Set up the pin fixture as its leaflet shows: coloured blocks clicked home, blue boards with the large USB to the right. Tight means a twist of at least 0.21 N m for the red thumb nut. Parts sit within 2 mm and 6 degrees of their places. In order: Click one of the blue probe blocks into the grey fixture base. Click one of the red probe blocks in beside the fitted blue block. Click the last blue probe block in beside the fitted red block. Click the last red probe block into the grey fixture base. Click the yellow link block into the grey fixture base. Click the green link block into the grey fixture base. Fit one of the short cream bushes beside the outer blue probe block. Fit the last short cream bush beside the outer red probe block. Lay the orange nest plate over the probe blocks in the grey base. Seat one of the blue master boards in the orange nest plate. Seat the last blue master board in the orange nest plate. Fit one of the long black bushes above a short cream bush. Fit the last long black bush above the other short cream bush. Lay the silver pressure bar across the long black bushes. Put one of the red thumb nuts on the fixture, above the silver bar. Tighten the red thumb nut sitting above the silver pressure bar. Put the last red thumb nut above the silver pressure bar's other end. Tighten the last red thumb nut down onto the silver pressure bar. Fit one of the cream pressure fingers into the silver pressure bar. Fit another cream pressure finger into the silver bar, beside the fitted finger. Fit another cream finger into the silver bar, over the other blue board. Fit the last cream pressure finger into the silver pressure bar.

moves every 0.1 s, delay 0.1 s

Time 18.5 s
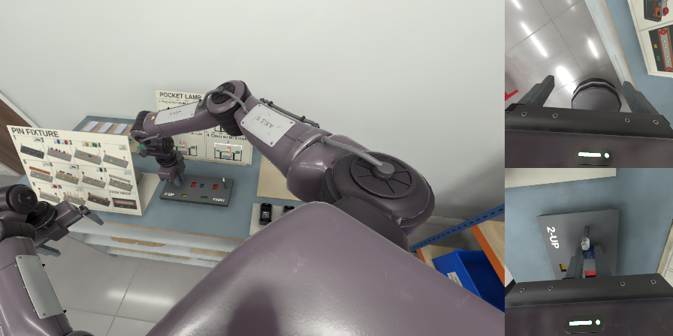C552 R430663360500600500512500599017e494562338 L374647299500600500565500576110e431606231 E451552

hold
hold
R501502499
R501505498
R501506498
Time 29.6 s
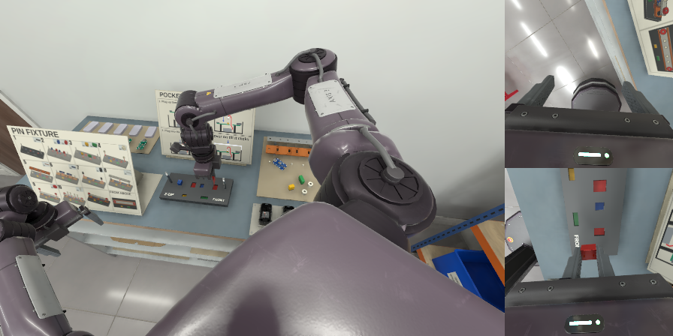C552 R464644349501600499509501600023e536551351 L374647299500600500565500576110e431606231 E451552

R455505517501503501500
R461515514
R473524509
R487528504
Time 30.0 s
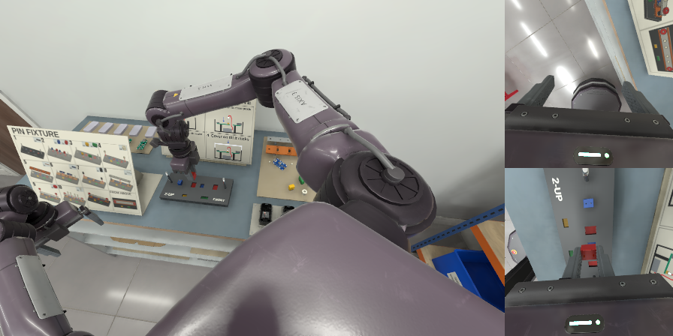C552 R445649357500600499512501599023e516551348 L374647299500600500565500576110e431606231 E451552

R496525501
R501518500
R502509499
hold
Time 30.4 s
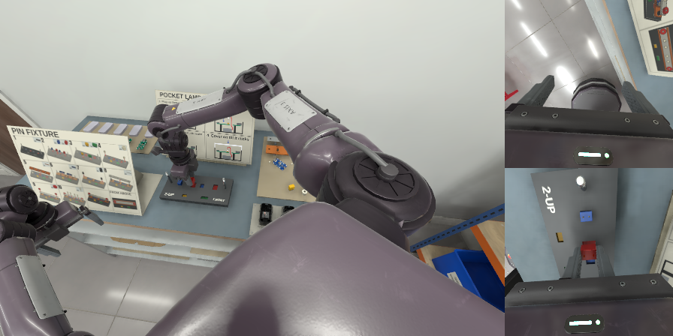C552 R443659358500600500512500599023e510557346 L374647299500600500565500576110e431606231 E451552

hold
hold
hold
hold
R501499498
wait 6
R501501499501501500500
R501504499
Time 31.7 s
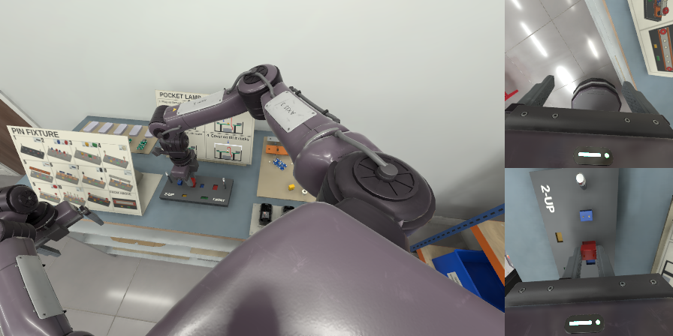C552 R444660358500600500513500599023e510557346 L374647299500600500565500576110e431606231 E451552

R501506499
R501506499
R501505499
R501505498
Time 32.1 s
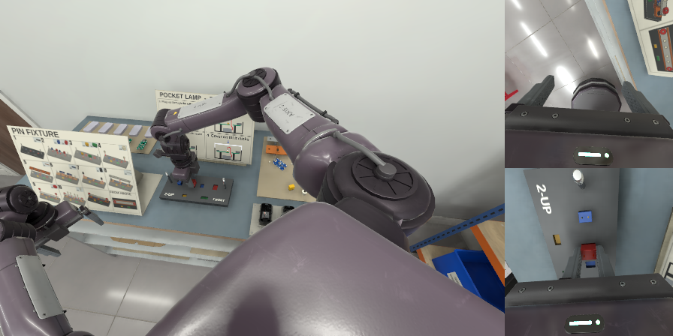C552 R444662358500600500513500599023e509559346 L374647299500600500565500576110e431606231 E451552

hold
hold
hold
R501502499
R501506499
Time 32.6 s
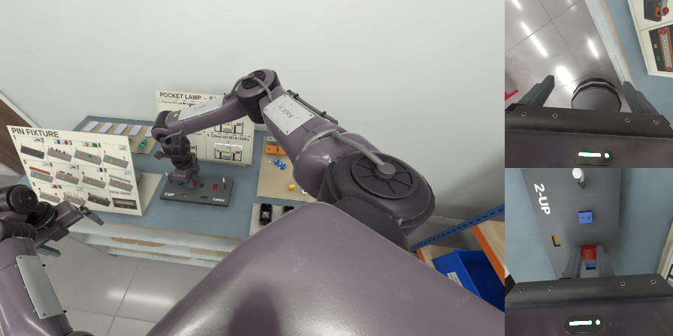C552 R444663358500600500513500599023e509560346 L374647299500600500565500576110e431606231 E451552

R501507498
R501508498
R501509498
R502510498
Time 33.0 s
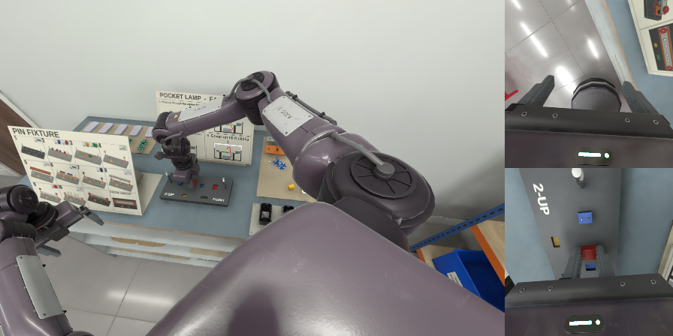C552 R443664358500600501513499599023e508561346 L374647299500600500565500576110e431606232 E451552

hold
R502509498
R502506498
R502502498
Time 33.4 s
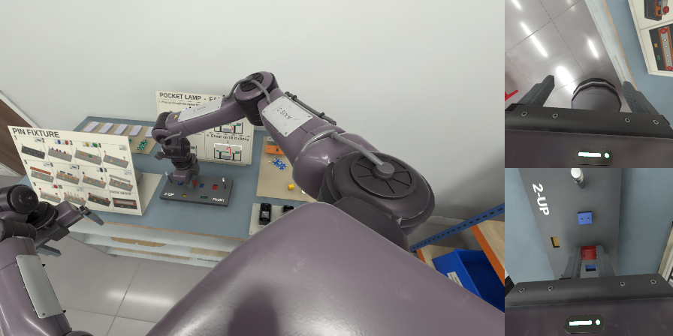C552 R443665359500600501513499599023e508561346 L374647299500600500565500576110e431606232 E451552

R502499498
R501497498
R501496498
hold
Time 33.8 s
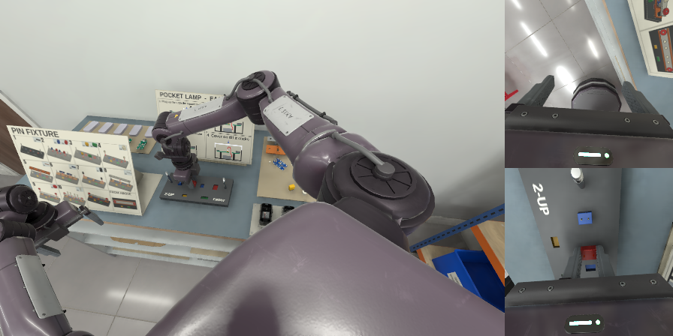C552 R444664357500600500513500599023e509560345 L374647299500600500565500576110e432606231 E451552

hold
R501497498500500500510
R501498498
hold
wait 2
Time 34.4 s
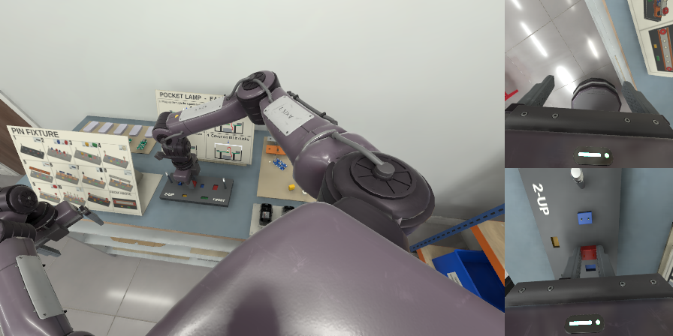C552 R444664357500600500513500599030e509560345 L375647299500600500565500576110e432606231 E451552

hold
hold
hold
hold
R501490499
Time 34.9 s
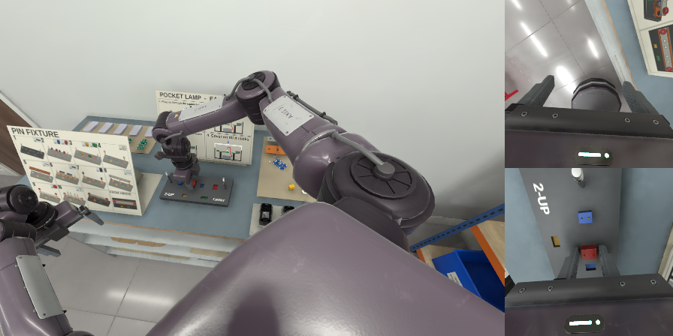C552 R444664358500600500513500599033e509560345 L374647299500600500565500576110e431606231 E451552

R502479499e499488502
R505469499
R511465499500500499494
R525468501500502500500
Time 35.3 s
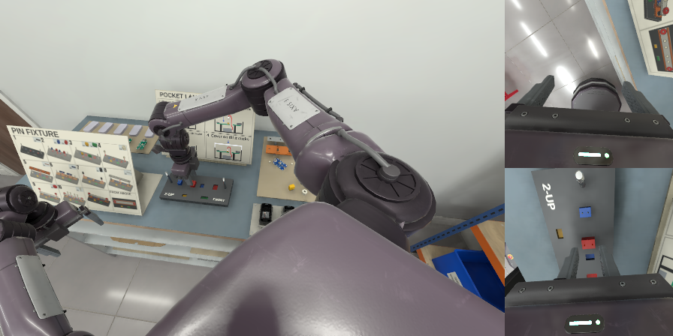C552 R445654358500600500513500599033e512555347 L374647299500600500565500576110e432606231 E451552

R540475502500504500500
R550486504499507500500
R553494504499508500500
R553498504500509499500e545497501
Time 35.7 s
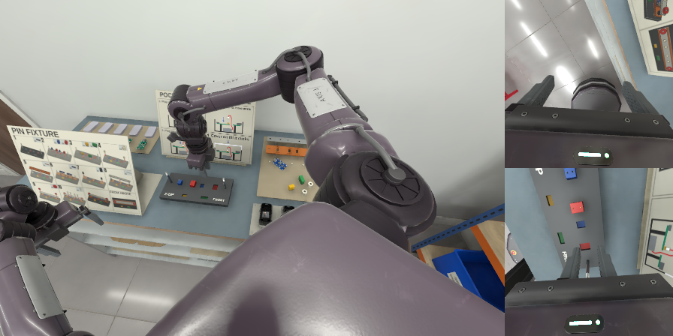C552 R466645360499600500522500598027e535550351 L374647299500600500565500576110e431606231 E451552

R553500503500510499500
R553501503500512500500
R553501503500513500500
R554501503500513499500
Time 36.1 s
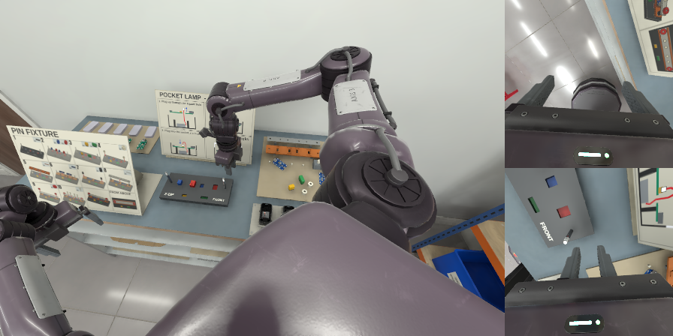C552 R486646361499600500537500593027e552550350 L374647299500600500565500576110e431606231 E451552

R554501503500514499500
R553500504500514500500
R553500503500514500500
R553501503500514500500
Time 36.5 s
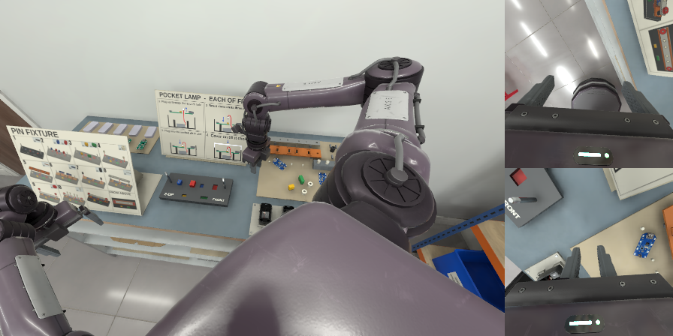C552 R509646363500600500555500583027e573552342 L374647299500600500565500576110e431606231 E451552

R553501504500515500500
R553500504500515499500
R553500503500514499500e527506471
R553501503500514500500e525506471
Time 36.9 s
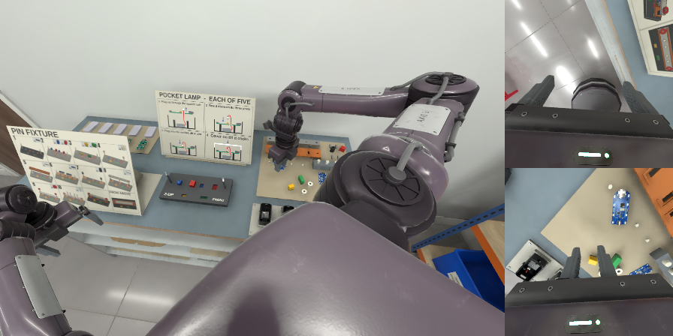C552 R536647366500600500574500567027e592554325 L374647299500600500565500576110e430606231 E451552

R553501503500513500500e521497474
R553501503500512500500e517489477
R553500504500512500500e514489479
R553500504501511499500
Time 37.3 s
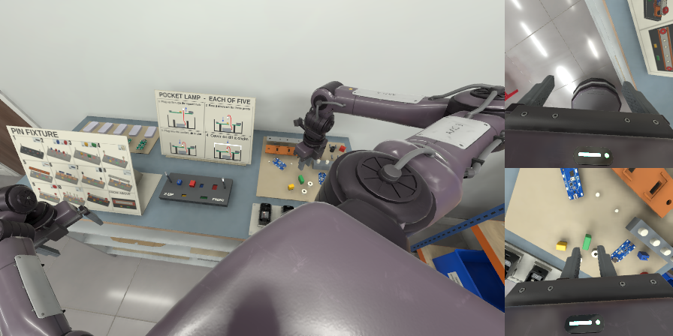C552 R556648367499600500585501553027e599553316 L374647299500600500565500576110e430606232 E451552

R553501504501510499500
R552504503500509500500
R549507503500507500500
R541513503500505500500
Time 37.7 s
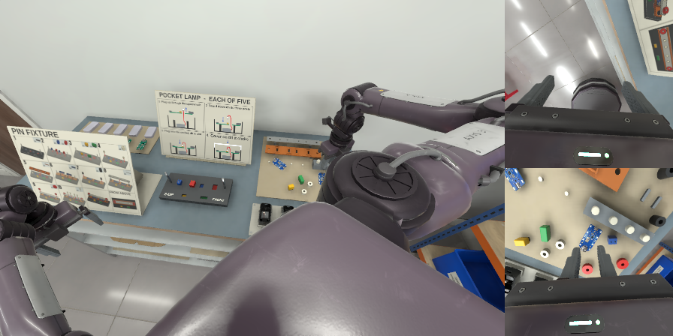C552 R579649370500600500592500540027e604550307 L373647299500600500565500576110e430606232 E451552

R530517502e499505503
R516518500
R506515499
R501508499
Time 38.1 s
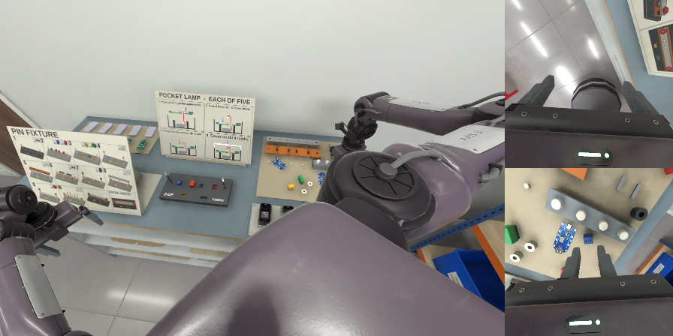C552 R590658370500600499593501537027e604551307 L373647299500600500565500576110e430606231 E451552

hold
hold
R500499498
hold
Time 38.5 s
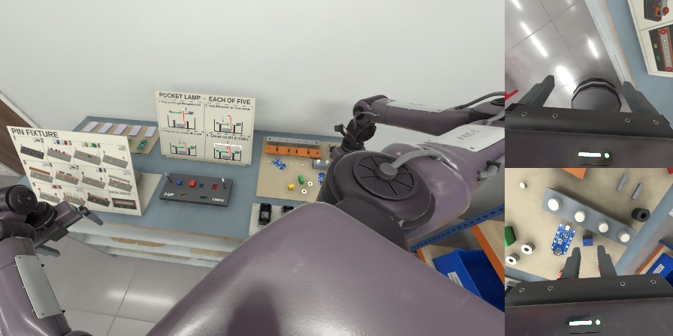C552 R590659371500600500593500538027e604551308 L373647299500600500565500576110e430606231 E451552

hold
R499499499
hold
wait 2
R500507499
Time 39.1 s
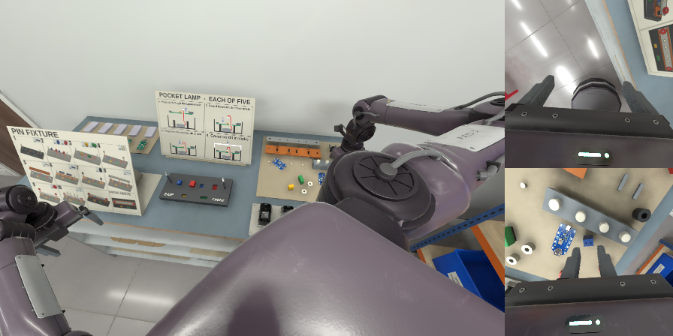C552 R590659371500600500593500538027e604551308 L373647299500600500565500576110e430606231 E451552

R500515499
R499517499
R499515499
R500509499
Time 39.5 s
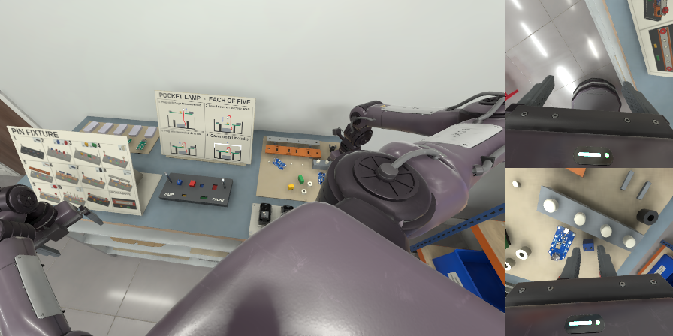C552 R590665371500600500593500537027e602552311 L373647299500600500565500576110e430606231 E451552

R500502499
hold
R500498499501500500473
hold
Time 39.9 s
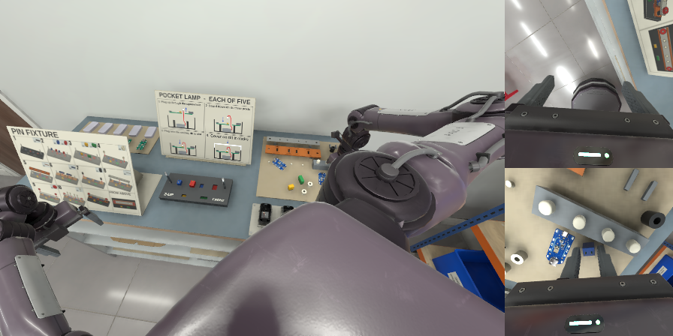C552 R590667371500600500593500537027e602553312 L373647299500600500565500576110e430606231 E451552

hold
hold
hold
R500499498
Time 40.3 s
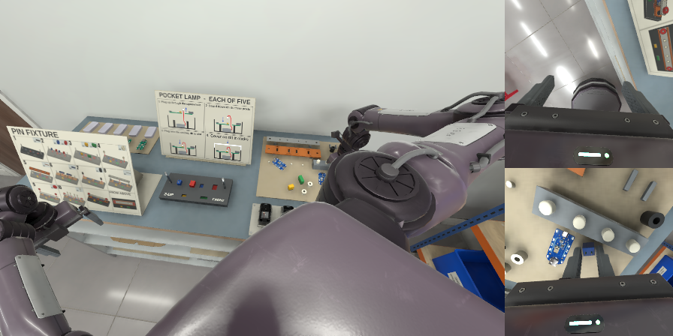C552 R590666371500600500593500537018e602553311 L373647299500600500565500576110e430606231 E451552

hold
hold
hold
R499490499
R496481498
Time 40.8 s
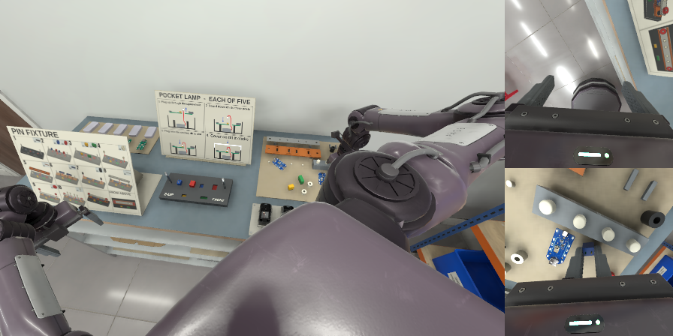C552 R590666371500600500593500537017e602552310 L373647299500600500565500576110e430606231 E451552

R485477496500499500500
R471478495500497500500
R458482495499495499500e496502507
R451486494499492500500e494504511
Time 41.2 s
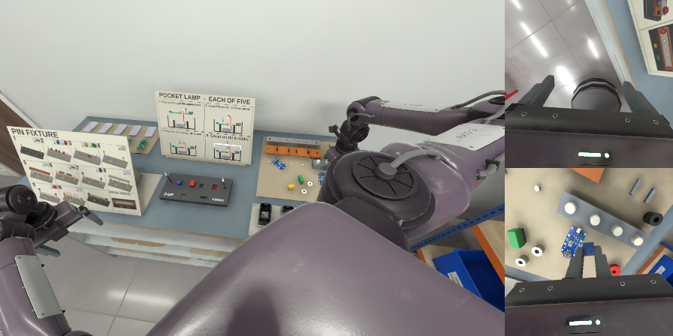C552 R583658370500600501592500539017e603551308 L373647299500600500565500576110e430606232 E451552

R447489494500490500500e492503515
R447492493500489500500e489502520
R447493493500488500500
R447493493500487501500
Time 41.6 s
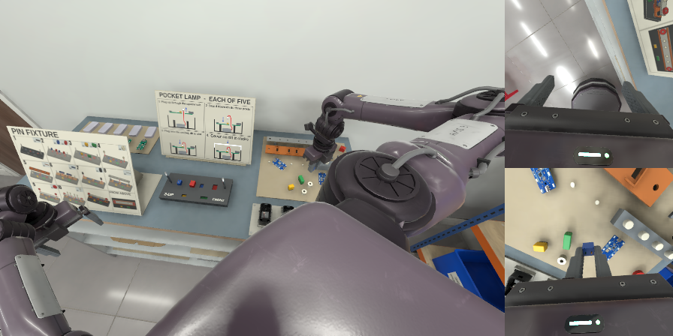C552 R557653367501600500584499554017e599552317 L373647299500600500565500576110e430606232 E451552

R447492493500486501500
R447492492500485500500
R447493493500484500500
R447493493500484500500
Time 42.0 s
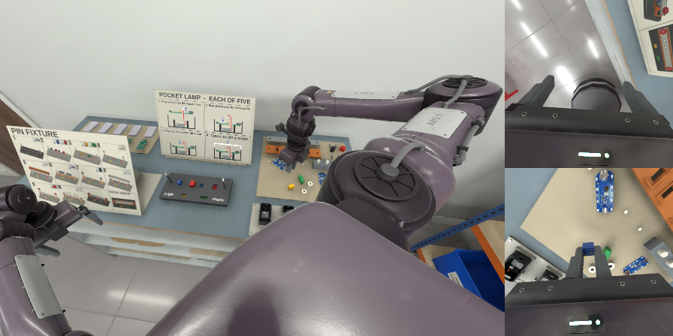C552 R537650365500600500572500569017e592552325 L374647299500600500565500576110e430606231 E451552

R447493493500484500500
R447492493500484500500
R447492492500485500500
R446492493500485501500e456497526
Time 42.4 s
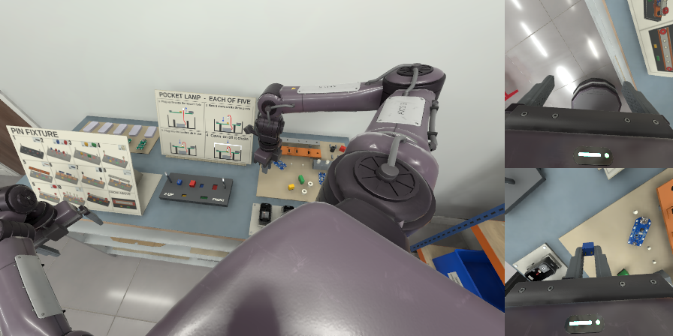C552 R514647363501600500553500585017e578553338 L374647299500600500565500576110e430606231 E451552

R447493493500485501500
R447492493500486500500
R448493492500487500500
R447493493500488500500
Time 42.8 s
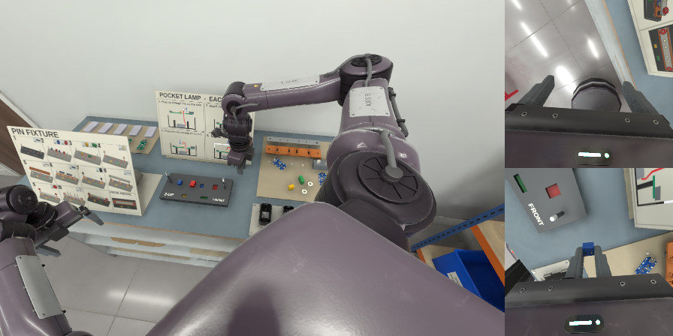C552 R490645360500600500533500594017e559552348 L374647299500600500565500576110e431606231 E451552

R447495493500489500500e445492508
R447498492500491501500e442485503 Le497497502
R451506493501493501500e444490498
R457516494501495500500e450502496
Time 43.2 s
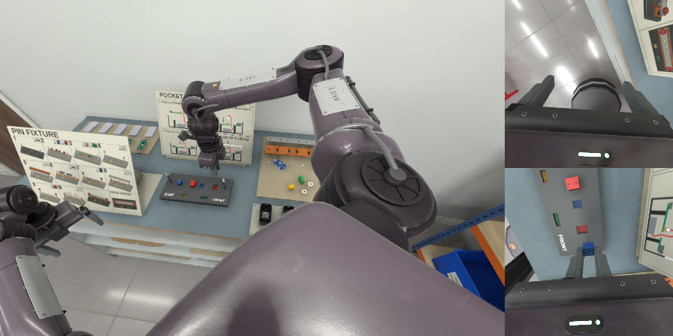C552 R467643358500600499517501599017e536549351 L374647299500600500565500576110e431606231 E451552

R473526496e463511495
R488531498
R498527499
R501519499500500501500
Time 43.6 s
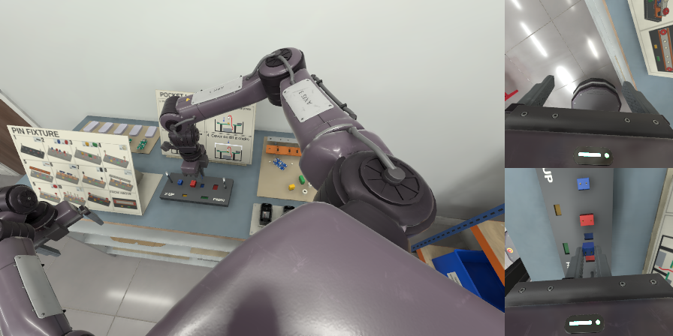C552 R454655356501600500513500599017e520553349 L374647299500600500565500576110e432606231 E451552

R501509499
hold
hold
hold
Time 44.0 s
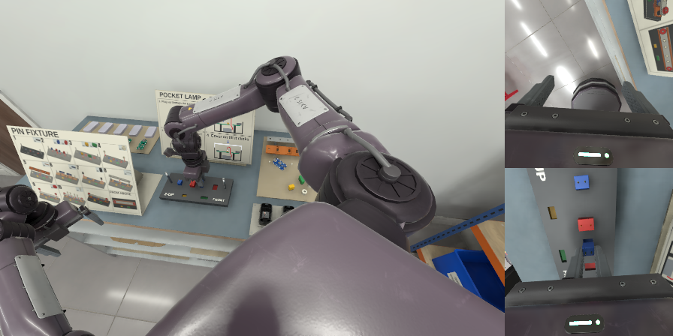C552 R454659357500600500513500599017e519555349 L374647299500600500565500576110e431606231 E451552

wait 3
R500502498
R500505498
R501506498
R501506498
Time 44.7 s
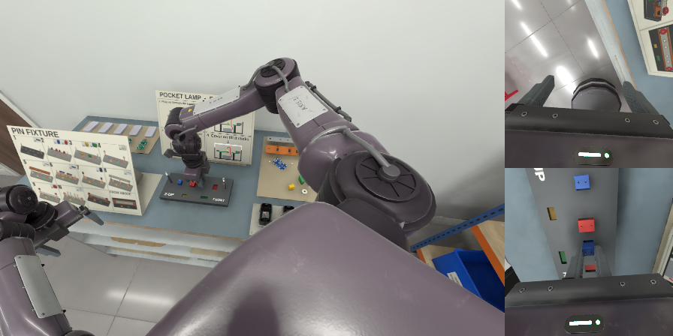C552 R454661356500600500513500599017e519556349 L374647299500600500565500576110e431606231 E451552

R500506499
R500505499
hold
hold
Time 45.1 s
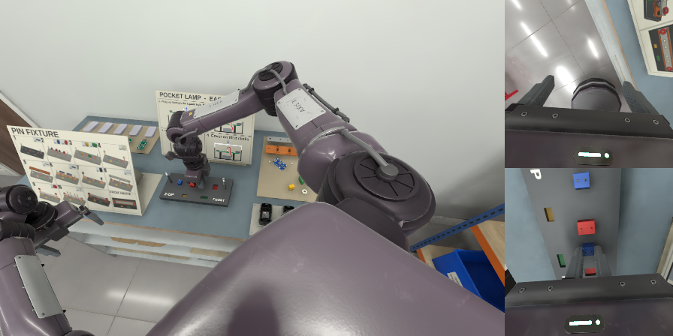C552 R454663356500600500513500599017e518557349 L374647299500600500565500576110e431606231 E451552

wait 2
R501502499
R501506499
R501506498
R501508498
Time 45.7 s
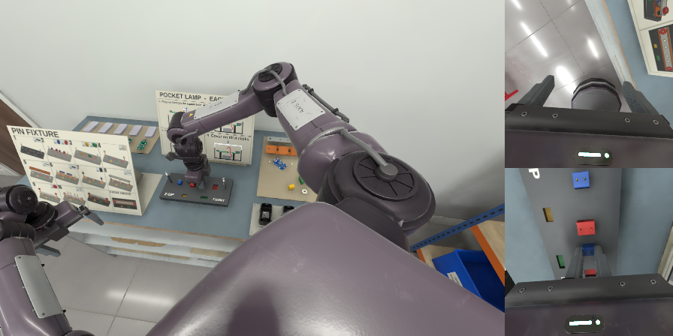C552 R454664357500600500513500599017e518558349 L374647299500600500565500576110e431606232 E451552

R501509498
R501510498
hold
hold
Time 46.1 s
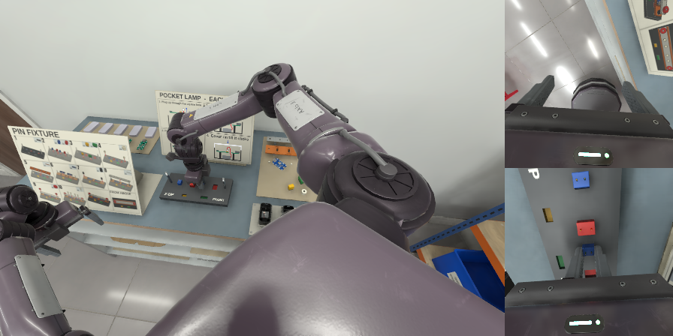C552 R453665357500600500513500599017e517558349 L374647299500600500565500576110e430606232 E451552

R501506498
R501503498
R501500498
R501497498
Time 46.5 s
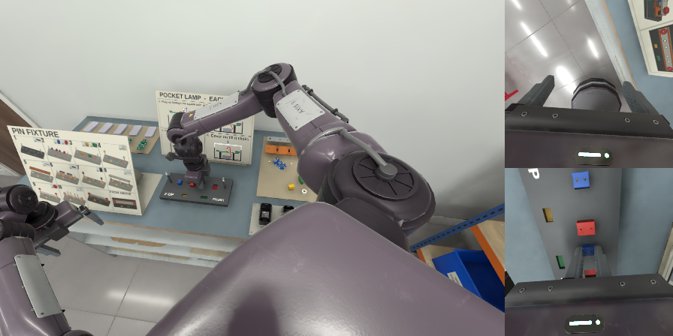C552 R453664357500600500513500599017e518558349 L374647299500600500565500576110e430605232 E451552

hold
hold
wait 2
R500498498500500500510
R500498498500500500509
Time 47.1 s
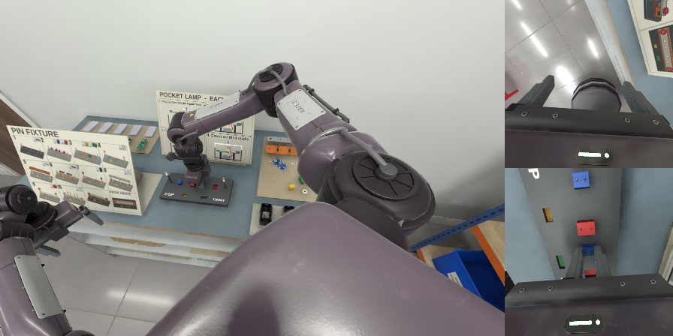C552 R454664356500600500513500599017e519558348 L374647299500600500565500576110e431606231 E451552

hold
R501499499
hold
hold
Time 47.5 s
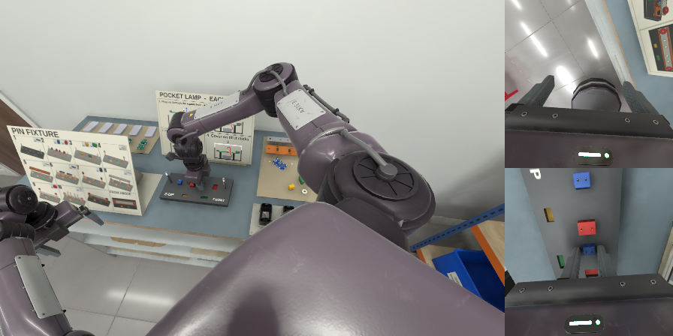C552 R454664356500600500513500599026e518558349 L374647299500600500565500576110e431606232 E451552

hold
hold
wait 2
R500489498
R501478499
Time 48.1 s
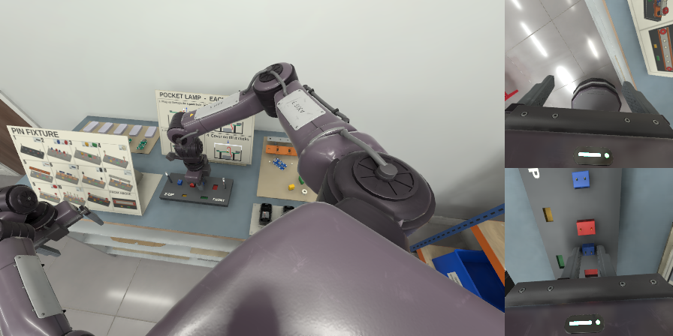C552 R454664356500600500513500599026e519557349 L374647299500600500565500576110e431606231 E451552

R505469500e505482503
R512465502500500499508e511481503
R526468508e526486505
R540476512500502500500e538489504
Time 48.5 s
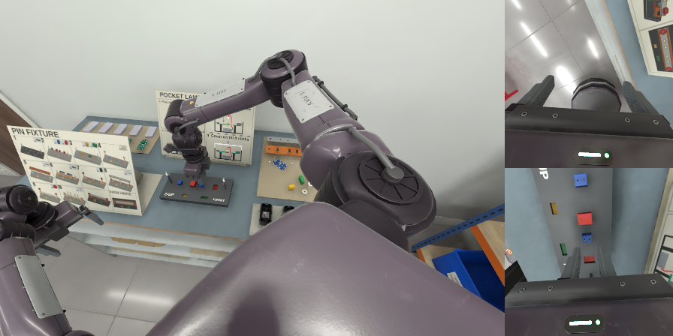C552 R456652357500600500513500599026e523551350 L374647299500600500565500576110e431606231 E451552

R549486515500503500500
R552495516500503500500
R553500516500503500500
R552501516500504500500
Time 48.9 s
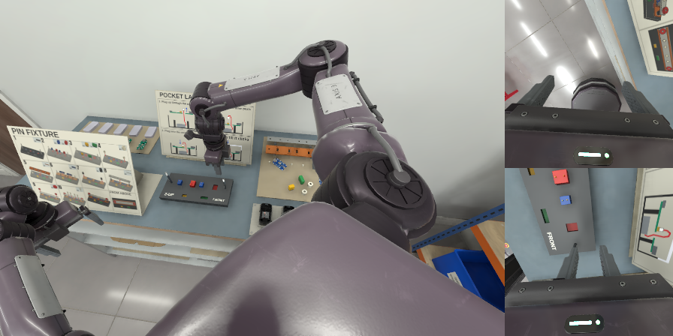C552 R478646365500600500517500599034e548548350 L374647299500600500565500576110e431606231 E451552

R552501516500505499500
R552501516500505499500
R552501515500505500500
R552501516500505500500
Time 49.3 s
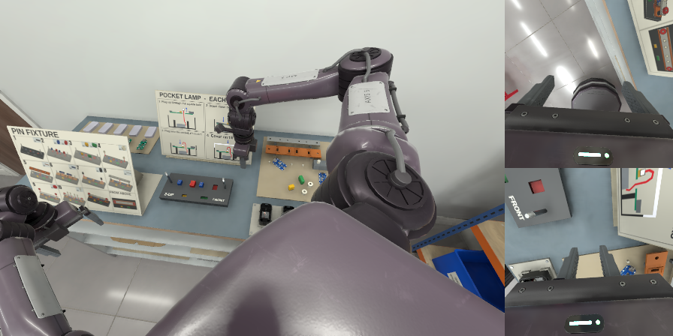C552 R501647372500600500524500597034e567551344 L374647299500600500565500576110e431606231 E451552

R552500516500506500500
R552501516500506499500
R551501516501506499500
R551501516501506500500
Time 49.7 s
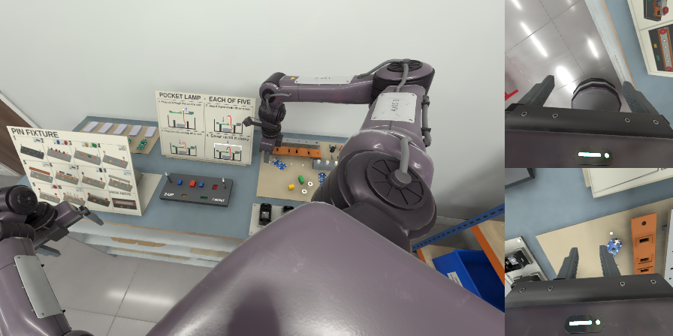C552 R521647379500600499531501595034e577552338 L374647299500600500565500576110e430606231 E451552

R552501516500506500500
R553501516500506500500e513505488
R552500516500506500500e510506489
R551500516501505499500
